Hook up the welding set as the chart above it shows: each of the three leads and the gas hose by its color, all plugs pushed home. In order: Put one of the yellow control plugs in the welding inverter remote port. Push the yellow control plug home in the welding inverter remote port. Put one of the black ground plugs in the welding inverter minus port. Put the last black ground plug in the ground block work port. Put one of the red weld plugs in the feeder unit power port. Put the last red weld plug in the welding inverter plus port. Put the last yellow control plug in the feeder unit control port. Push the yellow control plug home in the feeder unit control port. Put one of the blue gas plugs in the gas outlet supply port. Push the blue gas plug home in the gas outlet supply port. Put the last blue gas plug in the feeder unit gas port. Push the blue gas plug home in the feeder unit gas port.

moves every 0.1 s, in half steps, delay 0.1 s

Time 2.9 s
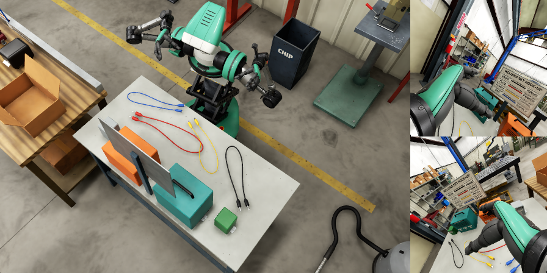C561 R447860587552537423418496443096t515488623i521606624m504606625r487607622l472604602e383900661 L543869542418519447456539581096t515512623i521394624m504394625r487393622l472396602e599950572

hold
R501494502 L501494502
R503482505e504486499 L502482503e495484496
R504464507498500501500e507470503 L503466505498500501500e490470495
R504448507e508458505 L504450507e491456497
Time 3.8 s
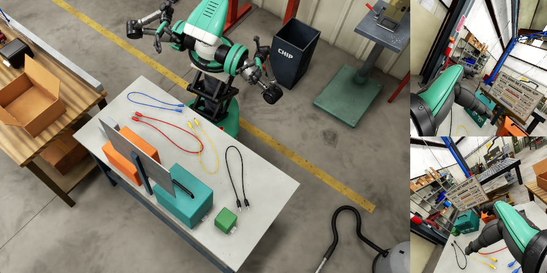C561 R448847588552536422418495443096t515488623i521606624m504606625r487607622l472604602e386890662 L544856543417518447456539581096t515512623i521394624m504394625r487393622l472396602e598938571

R497456499e507460510 L499456498e495458503
R499458498e505460508 L499458498e494460502
R499462498e505462508 L500460500e494464502
R499462498e504464507 L499462498e492464503
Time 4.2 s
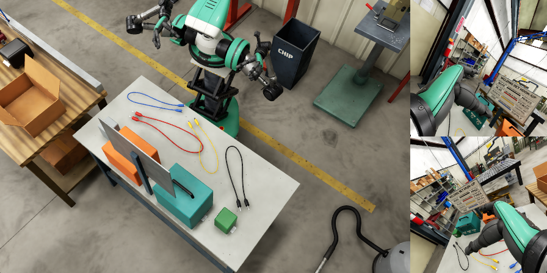C561 R447838588552536422418495443096t515488623i521606624m504606625r487607622l472604602e387882664 L544848543417518447456539581096t515512623i521394624m504394625r487393622l472396602e597930572

R498460497e504462507 L498460497e491460501
R498464497e504464507 L498464497e487464499
R497478495502500499500e501474509 L498476497502500499500e480478499
L498490497e482492498
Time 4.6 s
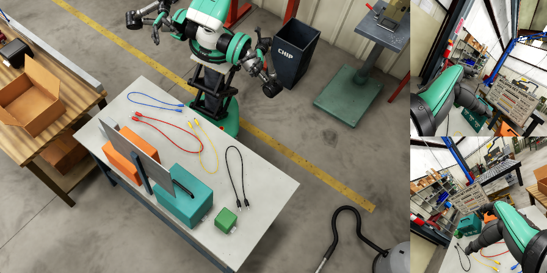C561 R447831587552536422418495443096t515488623i521606624m504606625r487607622l472604602e388875665 L544840543417518447456539581096t515512623i521394624m504394625r487393622l472396602e595923572

L498498497e489498498
hold
R499496498
R500496500
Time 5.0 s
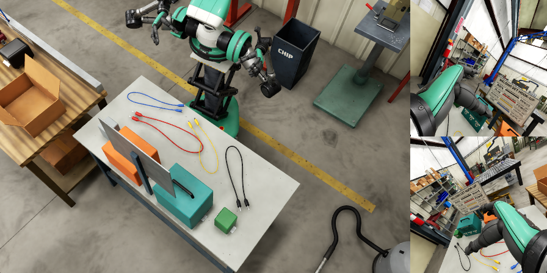C561 R447831587552537423418496443096t515488623i521606624m504606625r487607622l472604602e387873666 L543840542417519447457539581096t515512623i521394624m504394625r487393622l472396602e592922571

E500503
E501518
E502540
E503555
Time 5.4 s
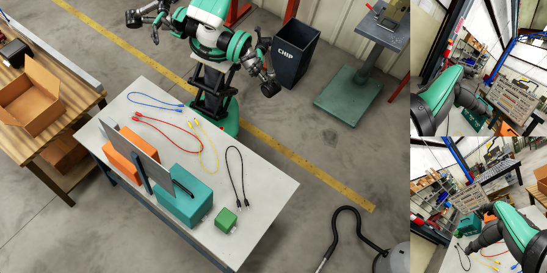C561 R447831587552537423418496443096t515488623i521606624m504606625r487607622l472604602e387873666 L543840542417519447457539581096t515512623i521394624m504394625r487393622l472396602e592922571

E503551
hold
hold
hold
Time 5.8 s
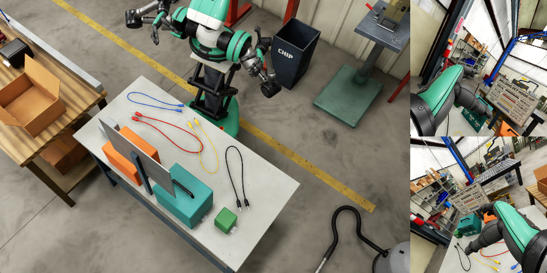C561 R447831587552537423418496443096t515488623i521606624m504606625r487607622l472604602e387873666 L543840542417519447457539581096t515512623i521394624m504394625r487393622l472396602e592922571

hold
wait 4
Li501500500r500508501l500501501
Li502500500m501500500r500538496l502520507
Lm502500500r502563471l505552498
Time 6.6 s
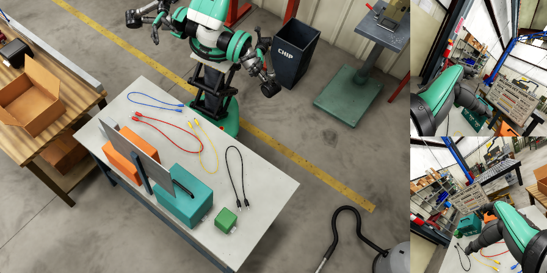C561 R447831587552537423418496443096t515488623i521606624m504606625r487607622l472604602e387873666 L543840542417519447457539581096t515512623i522395624m504394625r487399622l472397603e592922571

Li502500500r502553451l507562471
Lr502525452l505540452
Lr501504473l502513464
Ll500500483
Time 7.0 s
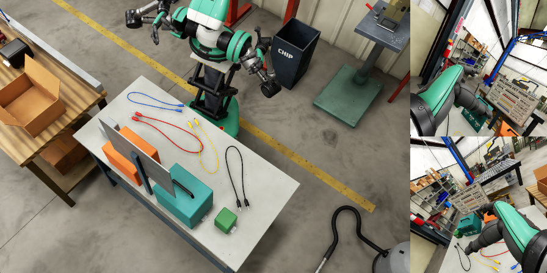C561 R447831587552537423418496443096t515488623i521606624m504606625r487607622l472604602e387873666 L543840542417519447457539581096t515512623i524395624m506394625r489460571l479462569e592922571

hold
L497508499500504496500t500495501i500509501m500506500r500500499l500499497
L490520499501510490500t500489501i500514501m500511500
L483534499499516484500t500489501i500513500m500512500
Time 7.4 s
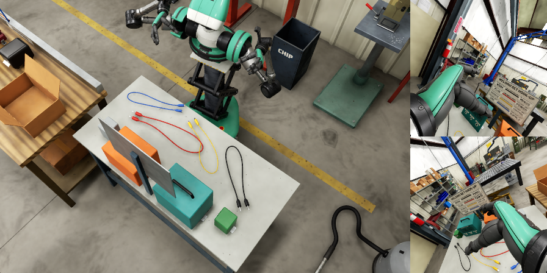C561 R447831587552537423418496443096t515488623i521606624m504606625r487607622l472604602e387873666 L543841542417521448459540582095t515509624i524401625m506397625r490460566l478461560e592922571

L477546498499522477500t500487500i500511500m500512500
L475552497499526472500t500488500i500512500m500512500
L473554496499528472500t500488500i500513500m500512500
L472554497499528472500t500487500i500512500m500512500
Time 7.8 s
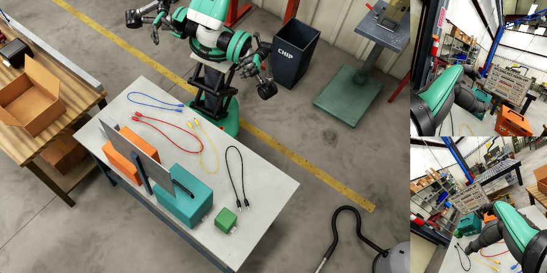C561 R447831587552537423418496443096t515488623i521606624m504606625r487607622l472604602e387873666 L538851542414534462479545587063t515493624i524417625m506413625r490460566l478461560e588928572

L473554498499528472500t500489500i500512500m500512500
L473554498499528472500t500490500i500505500m501512500l501500500
L472556497500528474500t500491500i500505500m501505500
L469558496502526473500t500496500i500503500m500505500
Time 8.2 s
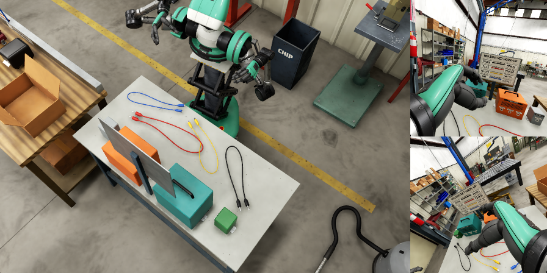C561 R447831587552537423418496443096t515488623i521606624m504606625r487607622l472604602e387873666 L532863542416550479506547588036t515480624i524429625m506428625r490460566l479461560e585934574

L468560499499526472500t500497500i500503500m500504500
L468562499499526472500t500498499i500502499m500502499
L467566497499528472500t501485496i499508498m500507497r500500498l500500498
L465570496501528471500t500499500i500501500m500501500r500500499l500500499
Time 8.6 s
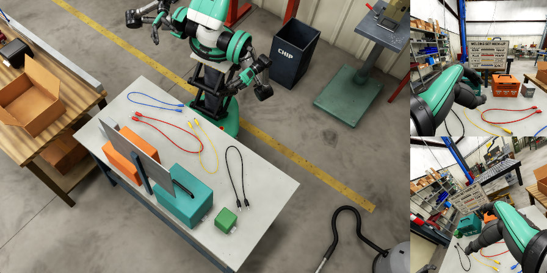C561 R447831587552537423418496443096t515488623i521606624m504606625r487607622l472604602e387873666 L526876542425566494531543585027t515475624i524433625m506432625r490460566l479461560e584937576

L463574498499526472500t501490498i499504499m500505499r500500498l500500499
L461580499499526472500t499506502i500496501m500497502r500500501l500500501
L460588500500526474500
L457592499500526474500
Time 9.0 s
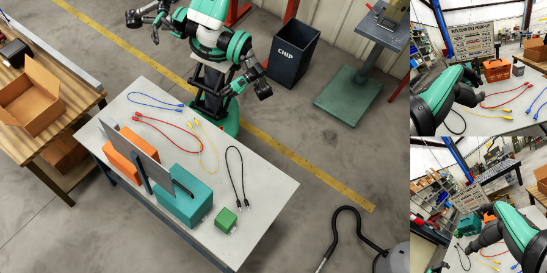C561 R447831587552537423418496443096t515488623i521606624m504606625r487607622l472604602e387873666 L519892542440579507555535576020t515469623i523435625m506435625r490460565l479461559e584940579

L457598499498526475500m500499500
L457602499499524477500
L457604499499520479500
L457602499498516482500
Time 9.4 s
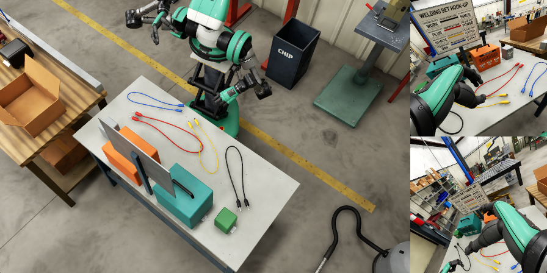C561 R447831587552537423418496443096t515488623i521606624m504606625r487607622l472604602e387873666 L511913543456588517572524565026t515474624i523433625m506433625r490460566l478461560e585944583

L460602500499514484500
L461604501500514486500e494522525
L461604501499512487500e492522524
L461604501499512487500
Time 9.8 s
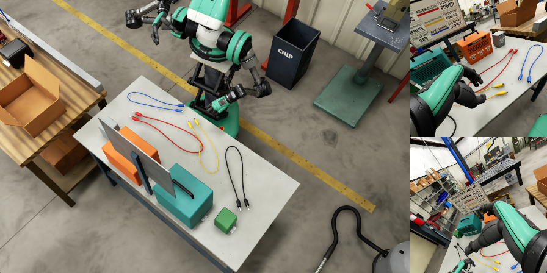C561 R447831587552537423418496443096t515488623i521606624m504606625r487607622l472604602e387873666 L503935543468592521581515556026t515474624i523433625m506433625r490460566l478461560e584948588

L461604501499512487500
L462598500498512489500
L467586500499510491500
L474566500498506494500
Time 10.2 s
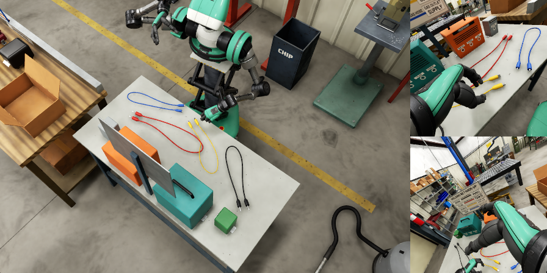C561 R447831587552537423418496443096t515488623i521606624m504606625r487607622l472604602e388873666 L495955543478595523587508549026t515474624i523433625m506433625r490460566l478461560e583951591

L484544501500504496500
L493524500
L497508499499500498500
hold
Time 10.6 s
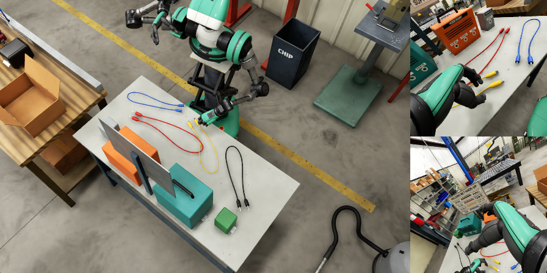C561 R447831587552537423418496443096t515488623i521606624m504606625r487607622l472604602e387873666 L492964543482595524589506546026t515474624i523433625m506433625r490460566l478461560e581952592

hold
hold
L474518519500502500500
L449538539497504499500
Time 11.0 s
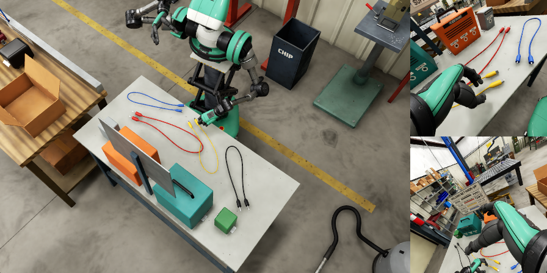C561 R447831587552537423418496443096t515488623i521606624m504606625r487607622l472604602e388873666 L492964543482596523588505546026t515474624i523433625m506433625r490460566l478461560e581952592

L444554543497506499500
L458556531
L477554517499502498500
L491544508
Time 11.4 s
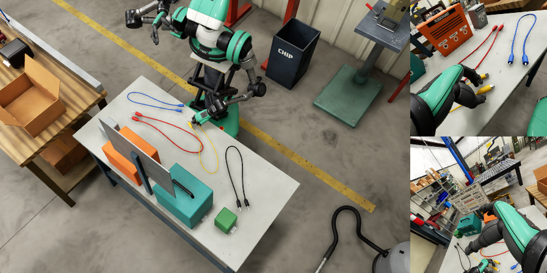C561 R447831587552537423418496443096t515488623i521606624m504606625r487607622l472604602e387873666 L482975550483596523590505543026t515474624i523433625m506433625r490460566l478461560e577955595

L499526503e498508515
hold
hold
L500500500
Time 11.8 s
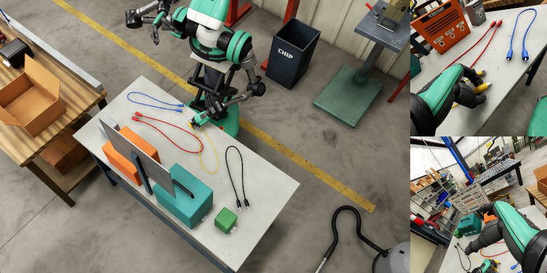C561 R447831587552537423418496443096t515488623i521606624m504606625r487607622l472604602e388873666 L482979551484596522590505543026t515474624i523433625m506433625r490460566l478461560e576957597

hold
hold
L500502500
L500504500
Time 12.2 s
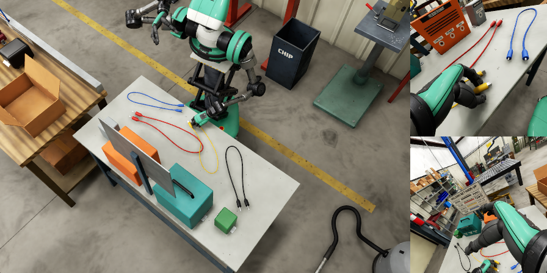C561 R447831587552537423418496443096t515488623i521606624m504606625r487607622l472604602e387873666 L482980551484596522590505543026t515474624i523433625m506433625r490460566l478461560e576957597

L500504500
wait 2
Lt500494500i500504500m500505500
hold
Li500505500m500505500
